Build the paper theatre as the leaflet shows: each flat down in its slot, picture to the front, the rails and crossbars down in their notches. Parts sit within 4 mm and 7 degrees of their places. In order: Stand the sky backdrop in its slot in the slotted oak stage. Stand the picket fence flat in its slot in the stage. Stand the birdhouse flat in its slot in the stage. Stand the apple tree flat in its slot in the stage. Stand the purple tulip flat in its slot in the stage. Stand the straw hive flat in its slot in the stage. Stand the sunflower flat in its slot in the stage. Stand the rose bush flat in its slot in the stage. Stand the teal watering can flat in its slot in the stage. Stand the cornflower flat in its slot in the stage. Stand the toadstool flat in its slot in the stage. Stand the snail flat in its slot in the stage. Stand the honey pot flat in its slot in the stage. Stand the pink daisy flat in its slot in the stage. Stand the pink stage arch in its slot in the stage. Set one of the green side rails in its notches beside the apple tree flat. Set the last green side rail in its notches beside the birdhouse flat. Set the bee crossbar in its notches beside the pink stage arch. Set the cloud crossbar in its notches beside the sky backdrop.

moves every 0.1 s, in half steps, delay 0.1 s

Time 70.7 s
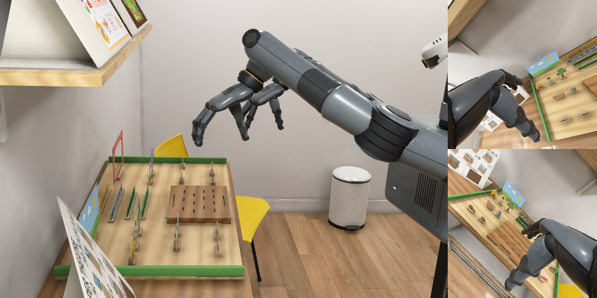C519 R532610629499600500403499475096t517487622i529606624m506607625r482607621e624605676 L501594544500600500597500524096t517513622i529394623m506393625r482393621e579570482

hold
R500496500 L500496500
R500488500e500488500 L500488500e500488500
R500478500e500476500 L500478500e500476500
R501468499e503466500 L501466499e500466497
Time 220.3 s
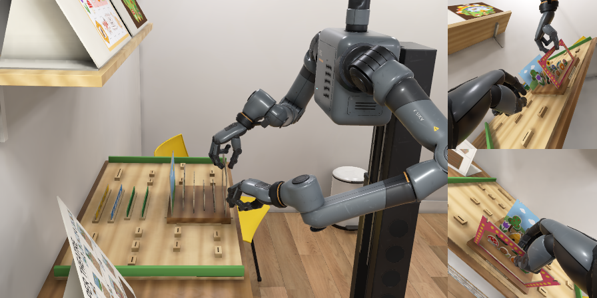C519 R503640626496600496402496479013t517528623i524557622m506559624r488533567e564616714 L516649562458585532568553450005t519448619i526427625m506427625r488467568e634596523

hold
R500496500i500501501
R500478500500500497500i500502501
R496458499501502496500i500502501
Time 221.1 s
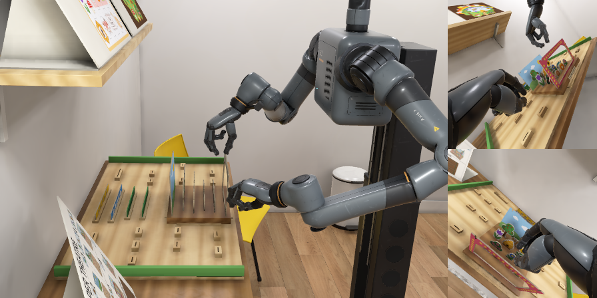C519 R498627626501600497402501482014t517529623i525559624m506559624r488533567e556616709 L516649562457585532568553450005t519448619i526427625m506427625r488467568e634596523

R405474493503506492500
R404484491503506492500
R402490493503504492500
R402496493501504493500t500499500
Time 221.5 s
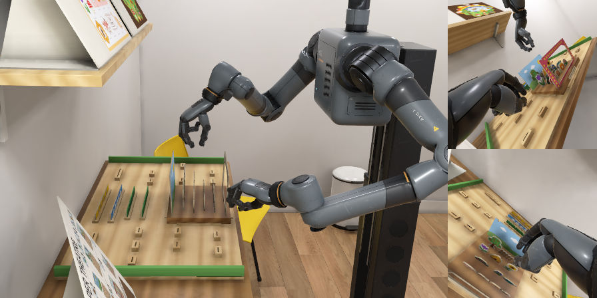C519 R478622624509600500401508485014t517529623i525559625m506559624r488533567e542611700 L516649562457585532568553450005t519448619i526427625m506427625r488467568e634596523

R405502496503506494500
R412506497501504496500e456464473
R426506497501504496500
R438506497501504496500
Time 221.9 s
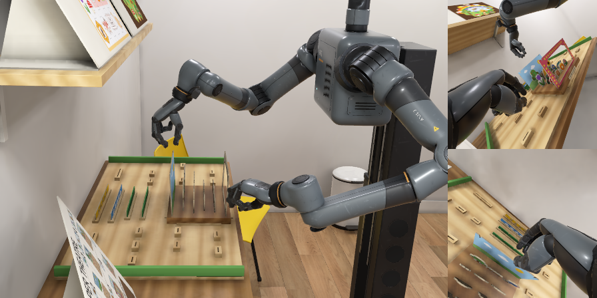C519 R458622623515599501402515488015t517528623i525559625m506559624r488533567e531604692 L516649562457585532568553450005t519448619i526427625m506427625r488467568e634596523

R455504497
R469502497500502500500
R483502500
hold
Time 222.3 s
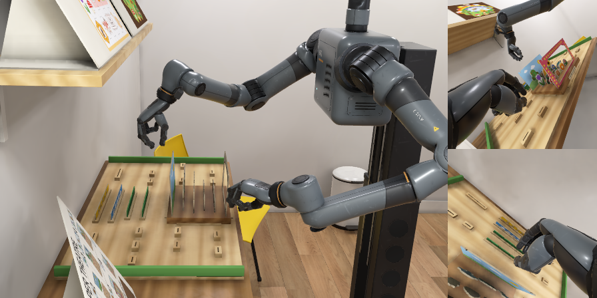C519 R450622622517599501402517490015t517528623i525559625m506559624r488533567e526599687 L516649562458585532568553450005t519448619i526427625m506427625r488467568e634596523

hold
hold
B501500500
B510500496
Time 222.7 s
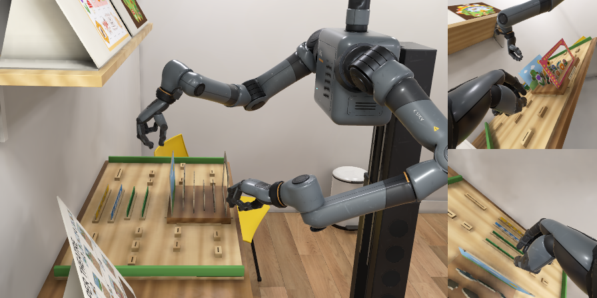C519 R449622622517599501402517491015t517528623i525559625m506559624r488533567e526599687 L516649562457585532568553450005t519448619i526427625m506427625r488467568e634596523

B525500488
B538499481
L486504500499500499500 B543499478
R487508504 L489502503e501504504 B539499481
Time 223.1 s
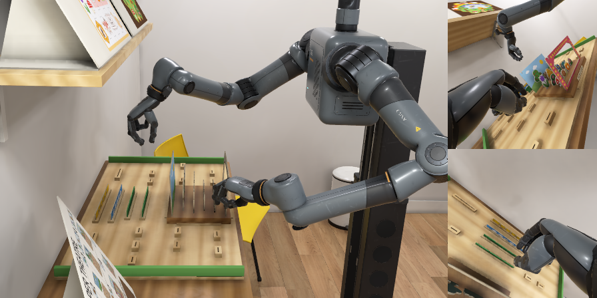C519 R438622628516599501401516494015t517528623i525559625m506559624r488533567e518599689 L503648565458584534566554448005t519448619i526427625m506427625r488467568e621596522

R499500501 L500500503 B525500488
hold
hold
hold
